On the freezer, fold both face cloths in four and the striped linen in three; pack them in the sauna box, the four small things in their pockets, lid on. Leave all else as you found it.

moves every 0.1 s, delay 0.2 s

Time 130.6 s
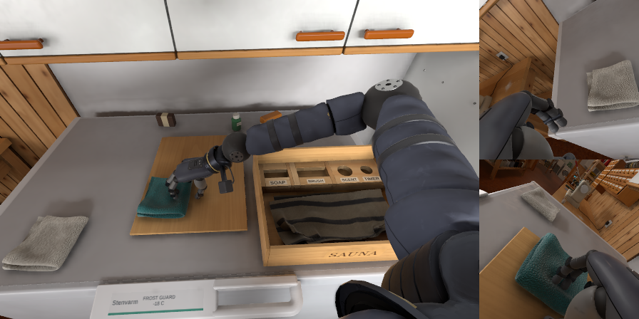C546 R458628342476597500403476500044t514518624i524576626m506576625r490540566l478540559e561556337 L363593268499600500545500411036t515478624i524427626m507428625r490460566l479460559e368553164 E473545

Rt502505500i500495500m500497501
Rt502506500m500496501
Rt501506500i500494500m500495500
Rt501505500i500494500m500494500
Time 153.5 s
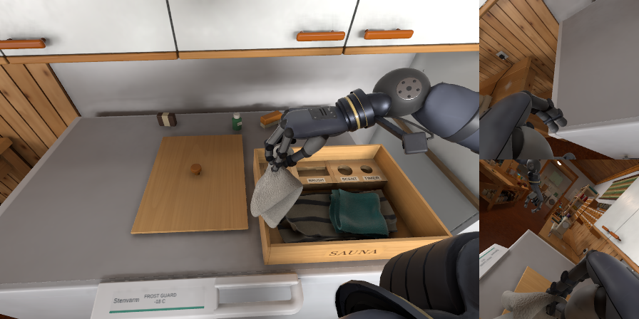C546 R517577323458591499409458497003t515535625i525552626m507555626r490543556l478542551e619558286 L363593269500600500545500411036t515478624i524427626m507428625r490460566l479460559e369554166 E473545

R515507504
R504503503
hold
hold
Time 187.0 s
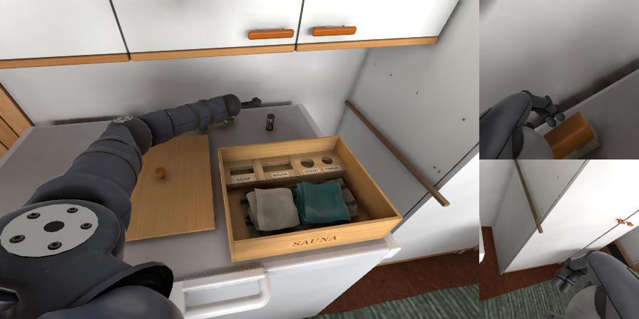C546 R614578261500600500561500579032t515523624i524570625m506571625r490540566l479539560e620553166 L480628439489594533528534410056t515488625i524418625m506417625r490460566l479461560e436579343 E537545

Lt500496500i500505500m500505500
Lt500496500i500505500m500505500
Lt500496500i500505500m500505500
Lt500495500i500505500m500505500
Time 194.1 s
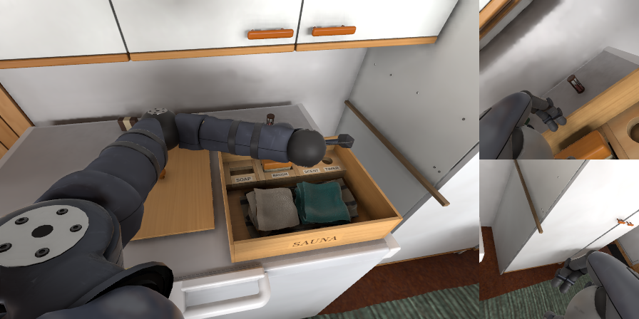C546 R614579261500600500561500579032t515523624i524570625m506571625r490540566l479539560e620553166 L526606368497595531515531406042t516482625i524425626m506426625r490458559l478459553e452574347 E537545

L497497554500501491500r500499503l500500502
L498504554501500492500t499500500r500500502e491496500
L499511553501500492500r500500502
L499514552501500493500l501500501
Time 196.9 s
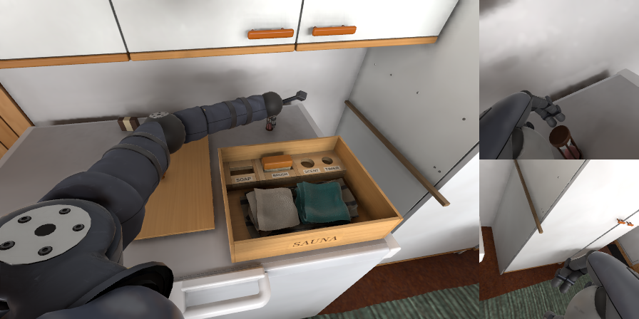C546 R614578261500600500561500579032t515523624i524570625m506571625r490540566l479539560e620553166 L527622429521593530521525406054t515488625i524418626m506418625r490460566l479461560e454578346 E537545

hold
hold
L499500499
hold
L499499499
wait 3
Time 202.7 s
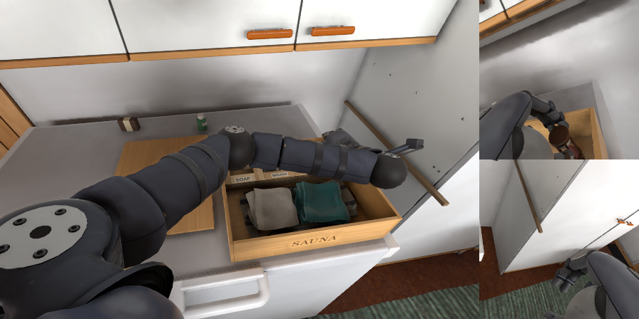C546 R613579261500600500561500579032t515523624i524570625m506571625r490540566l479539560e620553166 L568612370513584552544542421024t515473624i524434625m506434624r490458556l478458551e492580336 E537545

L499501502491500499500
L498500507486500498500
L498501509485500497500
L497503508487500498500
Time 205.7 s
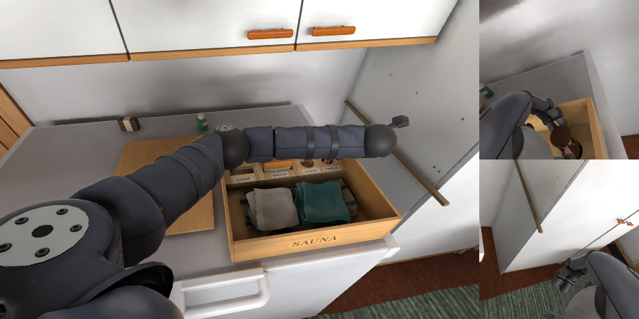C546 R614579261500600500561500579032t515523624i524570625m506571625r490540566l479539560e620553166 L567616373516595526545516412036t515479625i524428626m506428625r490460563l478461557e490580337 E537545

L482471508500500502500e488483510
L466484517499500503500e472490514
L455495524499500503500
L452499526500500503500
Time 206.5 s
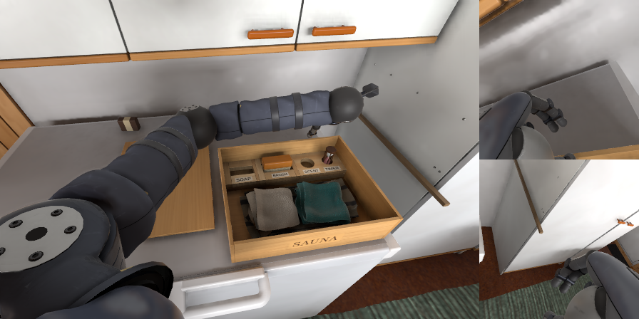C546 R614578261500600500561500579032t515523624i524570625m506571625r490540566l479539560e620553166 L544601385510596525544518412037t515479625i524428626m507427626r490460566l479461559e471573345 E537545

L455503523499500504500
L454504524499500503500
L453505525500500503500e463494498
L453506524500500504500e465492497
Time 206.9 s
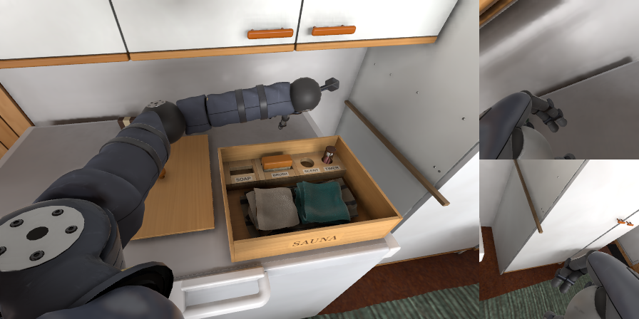C546 R614578261500600500561500579032t515523624i524570625m506571625r490540566l479539560e620553166 L524601396504597525543520412037t515479625i524428626m507427626r490460566l479461559e453572348 E537545

L454505523500500504500
L455505523500500504500
L455506523500500504500
L455507523500500504500
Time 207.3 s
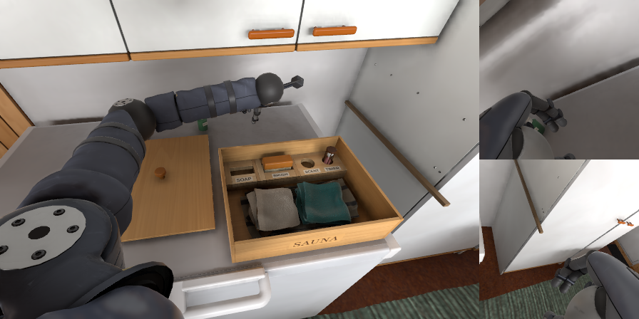C546 R614578261500600500561500579032t515523624i524570625m506571625r490540566l479539560e620553166 L506604406500597524542522412037t515479625i524428626m507427626r490460566l479461559e438570346 E537545

L455507523500500503500e474493492
L454507523500500503500
L454506523500500503500
L456506522500500503500
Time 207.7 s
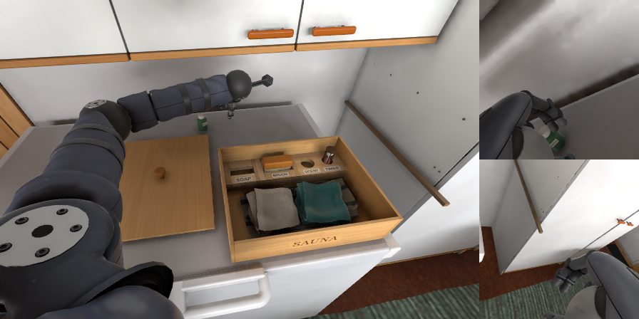C546 R614578261500600500561500579032t515523624i524570625m506571625r490540566l479539560e620553166 L483607418494597523540524412037t515479625i524428626m507427626r490460566l479461559e426568343 E537545

L462505518
L472503513
L484502507
L494501502
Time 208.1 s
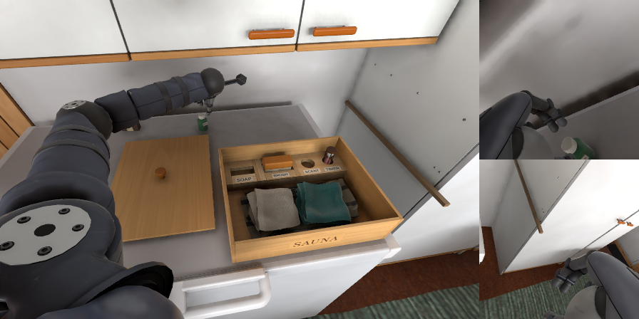C546 R614578261500600500561500579032t515523624i524570625m506571625r490540566l479539560e621553166 L466609427490597523539525411037t515479625i524428626m507427626r490460566l479461559e418567340 E537545

hold
hold
hold
hold
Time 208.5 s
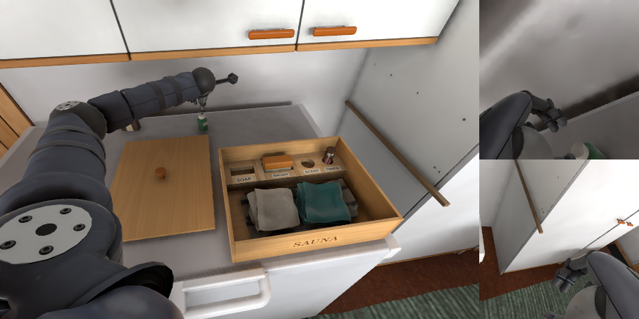C546 R614578261500600500561500579032t515523624i524570625m506571625r490540566l479539560e620553166 L460610430490597523539525411037t515479625i524428626m507427626r490460566l479461559e417567339 E537545

L501500498
L502499498
L502499498
hold
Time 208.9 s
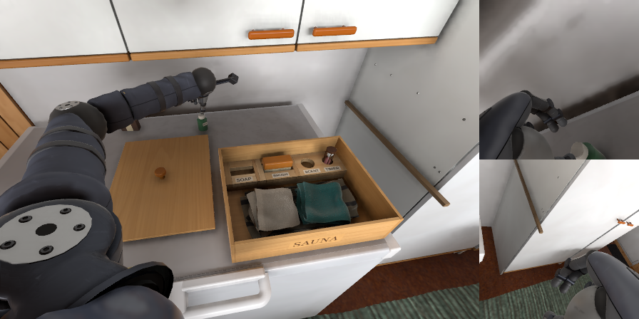C546 R614578261500600500561500579032t515523624i524570625m506571625r490540566l479539560e620553166 L460610430490597523539525412037t515479625i524428626m507427626r490460566l479461559e417567339 E537545

hold
hold
L500508498t500507500i500493500m500494500
L500516497501501500500t500509500i500491500m500491500
L500521498
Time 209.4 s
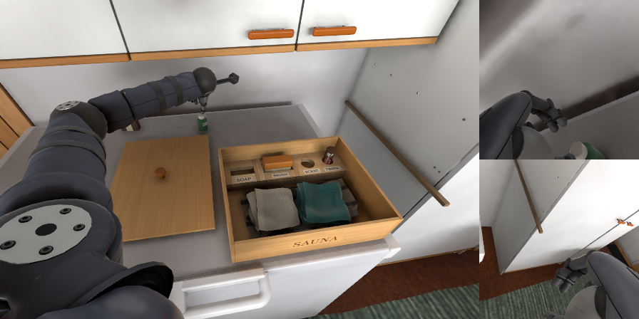C546 R614578261500600500561500579032t515523624i524570625m506571625r490540566l479539560e620553166 L460609430490597523539525412037t515479625i524428626m507427626r490460566l479461559e417567339 E537545

L500522498
L501520499e502501501
L500516499t500501500e503501502
L500507499
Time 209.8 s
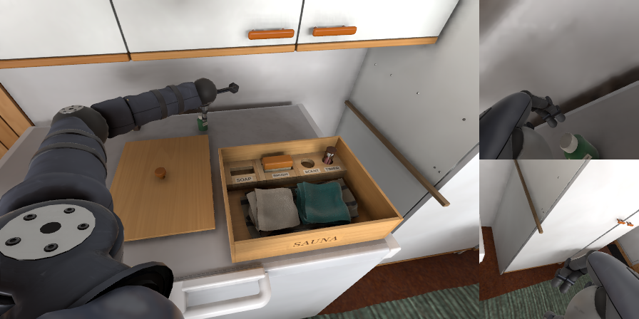C546 R614578261500600500561500579032t515523624i524570625m506571625r490540566l479539560e620553166 L461616429490597524538526411053t515487625i524419626m507419626r490460566l479461559e417570339 E537545

L500502498
hold
hold
hold
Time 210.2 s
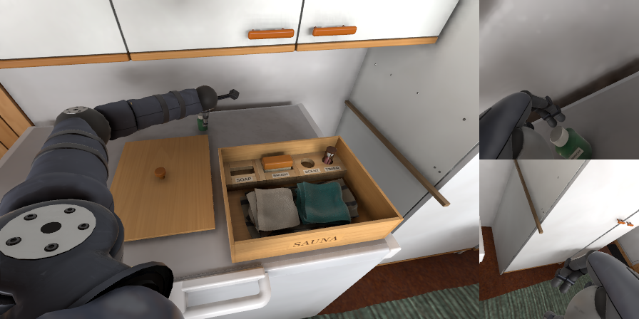C546 R614578261500600500561500579032t515523624i524570625m506571625r490540566l479539560e620553166 L461622429490597524538526411055t515488625i524419626m507418626r490460566l479461559e417570339 E537545

hold
hold
L499500499
hold
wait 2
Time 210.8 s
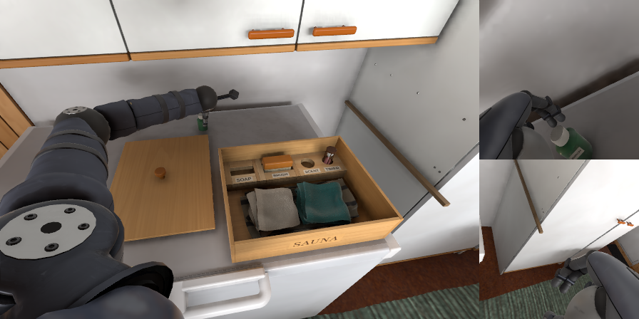C546 R614578261500600500561500579032t515523624i524570625m506571625r490540566l479539560e620553166 L460622429490597524538526411055t515488625i524419626m507418626r490460566l479461559e417570339 E537545

Lt500495500i500505500m500506500
hold
Lt500495500i500506500m500506500
Lt500496500i500506500m500506500
Lt500496500i500506500m500506500
Lt500496500i500506500m500506500
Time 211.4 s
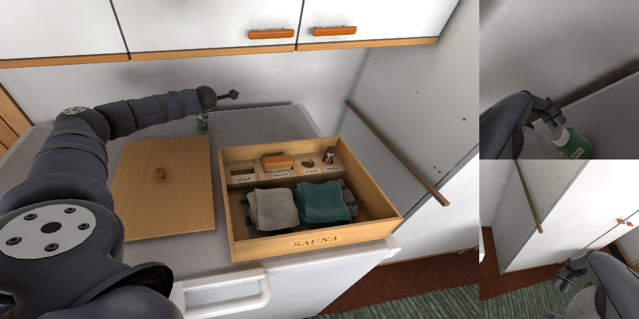C546 R614578261500600500561500579032t515523624i524570625m506571625r490540566l479539560e620553166 L460622429490597524538526411045t515484625i524424626m507424626r490460566l479461559e417570339 E537545

Lt500495500i500507500m500506500
Lt500495500i500507500m500506500
Lt500495500i500507500m500506500
Lt500500499i500502499m500504499
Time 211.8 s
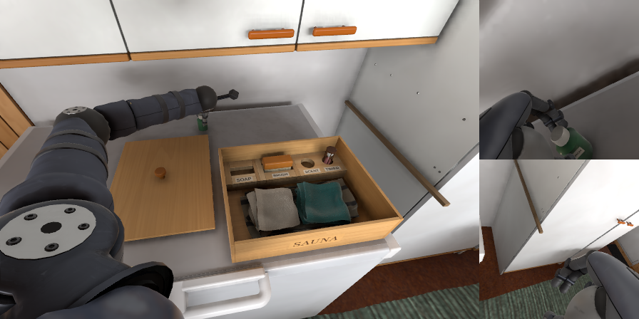C546 R614578261500600500561500579032t515523624i524570625m506571625r490540566l479539560e620553166 L460622429490597524538526411032t515479625i524432626m507432626r490460566l479461559e417570339 E537545

Lt500492498i499504498m500504498r500500499
Lt501485497i499507498m499506497r500500497l500499498
Lt502479495i498509498m499507497l501500497
Lm499508497r500500497l501500497
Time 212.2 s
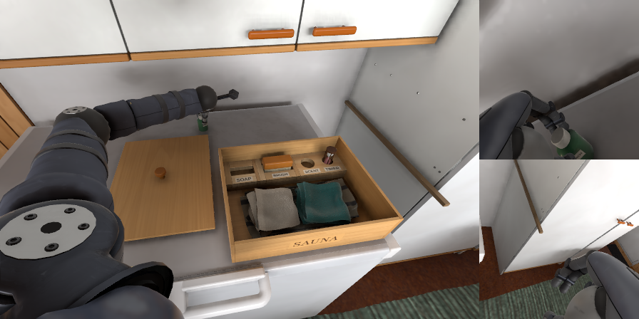C546 R614578261500600500561500579032t515523624i524570625m506571625r490540566l479539560e620553166 L460622429490597524538526411028t515479625i524435626m507436626r490460566l479461559e417570339 E537545

Li498510497m500509496r500500497l501500497
Lr500500497
L502495499r500500497l500500498
L505485496m500509497r500500497l500500498
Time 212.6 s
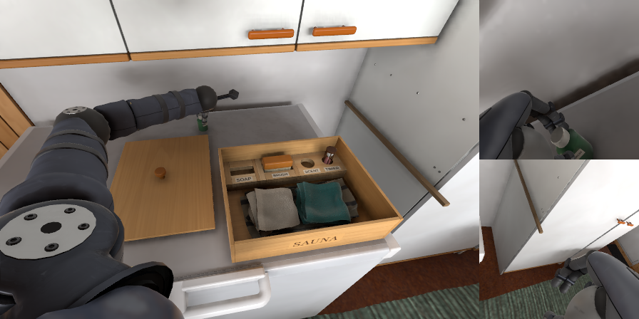C546 R614578261500600500561500579032t515523624i524570625m506571625r490540566l479539560e620553166 L460622429490597524538526411025t515476624i524436626m506435626r490460563l479461556e417570339 E537545

L514480489500501501500
L528480480500502500500
L539481473500503500500t501486496r499499499l500499499
L543483471500503500500
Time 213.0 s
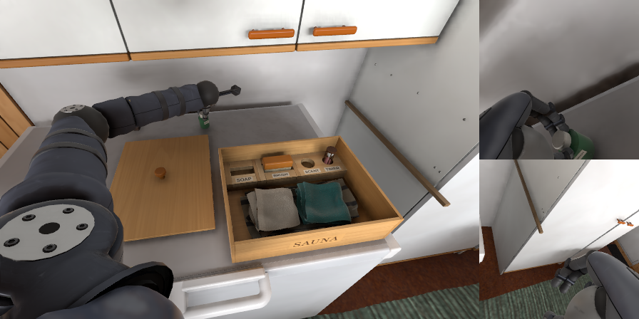C546 R614578261500600500561500579032t515523624i524570625m506571625r490540566l479539560e621553166 L463617427490597524538526411018t515471623i523438625m506438625r491461559l479461553e417569339 E537545

L543484471500503500500e516497508
L542484472500503500500m500507497r500499499l500499499e519496509
L542484472499503500500e522498509
L541484472499503500500e525499509
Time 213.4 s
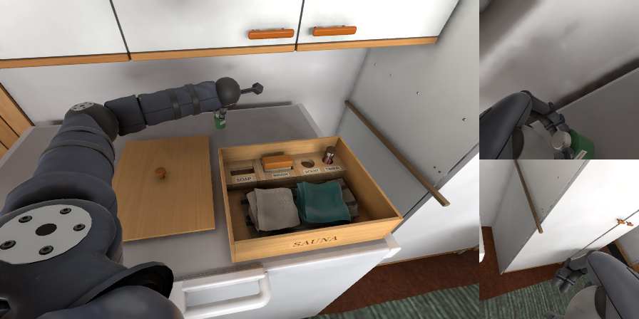C546 R614578261500600500561500579032t515523624i524570625m506571625r490540566l479539560e620553166 L481609416491597525534526410018t515471624i523438625m506438625r490460558l479460552e422569341 E537545

L541484472500503500500r500499499l500499499e528498509
L542485471500503500500
L542485471500504500500
L541486471499504500500r500498499
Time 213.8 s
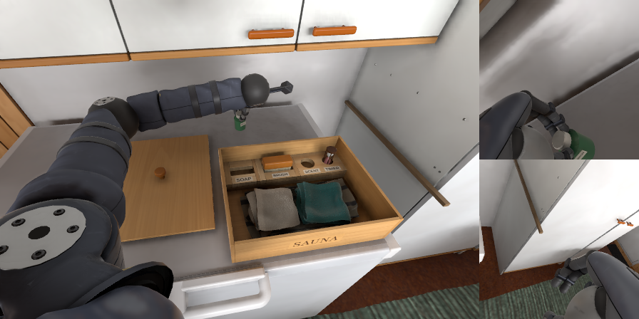C546 R614578261500600500561500579032t515523624i524570625m506571625r490540566l479539560e620553166 L499602403492597524530526408018t515471624i523439625m506438625r490459557l478459551e433568345 E537545

L541487470499504500500
L541488469500504500500e536495504
L540491469500504500500e538495502
L541494469500504499500e538496500
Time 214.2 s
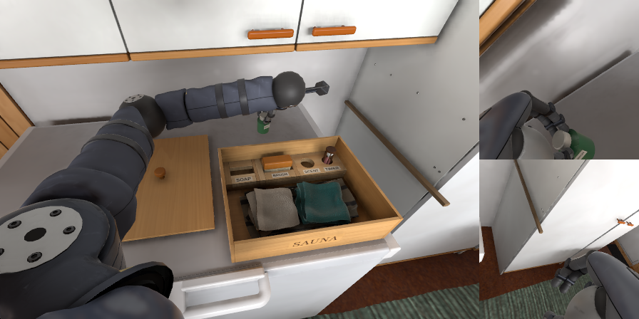C546 R614578261500600500561500579032t515523624i524570625m506571625r490540566l479539560e620553166 L518595391493597524524525406018t515472624i523439625m507438625r490457556l478458550e447568348 E537545

L542500470499504499500
L542507472499505500500
L538517477500504500500
L530526484
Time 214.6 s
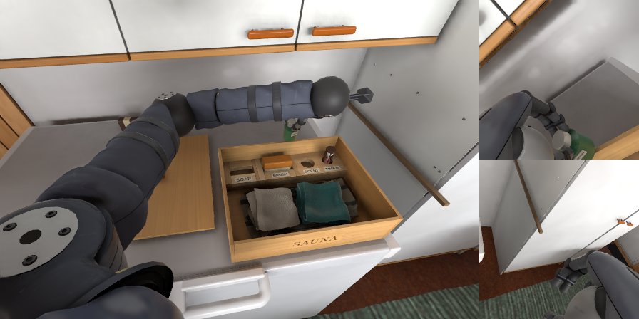C546 R614578261500600500561500579032t515523624i524570625m506571625r490540566l479539560e620553166 L537593377496597524518525405018t515472624i523439625m506438625r490457555l478458550e464567348 E537545

L519529492500501499500
L507526497e505507497
L499518500e500504499
hold
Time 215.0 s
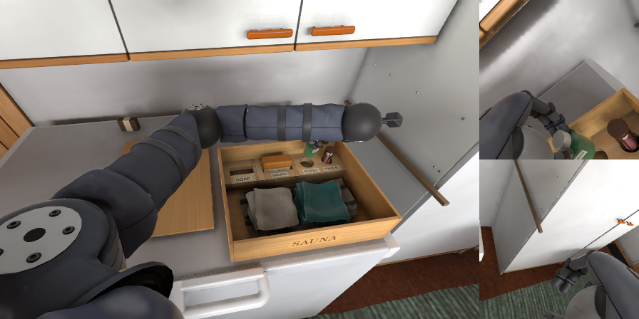C546 R613579261500600500561500579032t515523624i524570625m506571625r490540566l479539560e619553166 L550602370496597524515525404018t515472624i523439625m507438625r490457555l478458550e476573345 E537545

L498502500
L499500499
hold
L498500498501500499500
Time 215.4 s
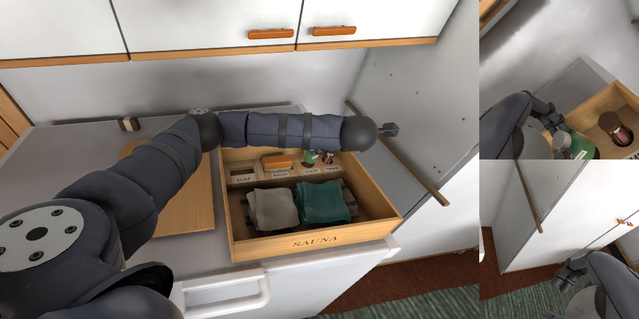C546 R614578261500600500561500579032t515523624i524570625m506571625r490540566l479539560e620553166 L551607370497597524515524404018t515472624i523439625m507438625r490457555l478458550e476574344 E537545

L495499496503500496500
L494501496503501495500
L496505498
L498508499
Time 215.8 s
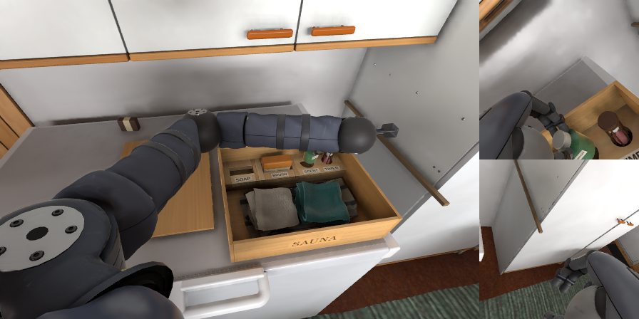C546 R613579261500600500561500579032t515523624i524570625m506571625r490540566l479539560e619553166 L550607369499596526515526405018t515472624i523439625m507438625r490457555l478458550e474575344 E537545

L499509500
L499507498
L497504495
L497502496499499501500
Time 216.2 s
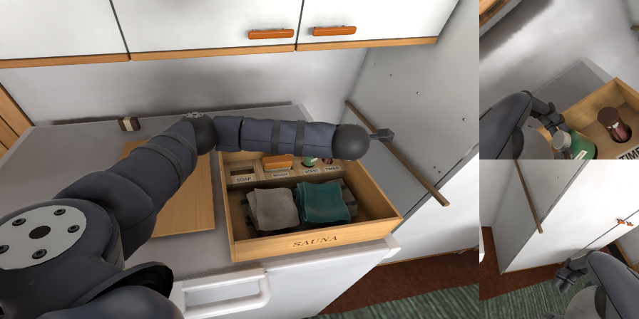C546 R614578261500600500561500579032t515523624i524570625m506571625r490540566l479539560e620553166 L550610369502596527515527405018t515472624i523439625m507438625r490457555l478458550e473577344 E537545

L499501501495500503500
L502501505491500505500
L503502506490500506500
L503504505491500505500
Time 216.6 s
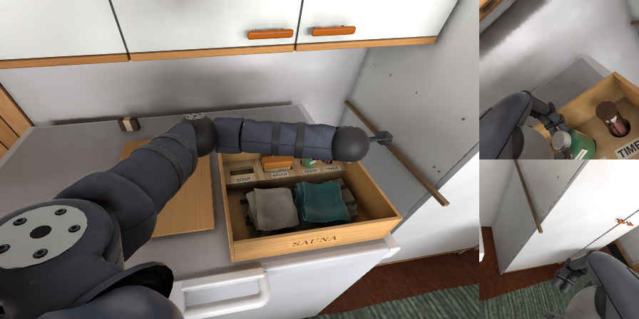C546 R614578261500600500561500579032t515523624i524570625m506571625r490540566l479539560e620553166 L550611368499597524515524404018t516471624i523439625m506438625r490457555l478458550e473577344 E537545

L503508505492500505500
L502508504494500504500
hold
hold
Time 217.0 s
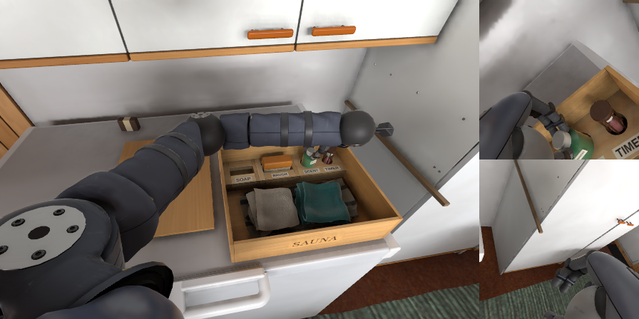C546 R614579261500600500561500579032t515523624i524570625m506571625r490540566l479539560e620553166 L551613370491599511514512402018t516471624i523439625m506438625r490457555l478458550e477576343 E537545

hold
hold
hold
hold
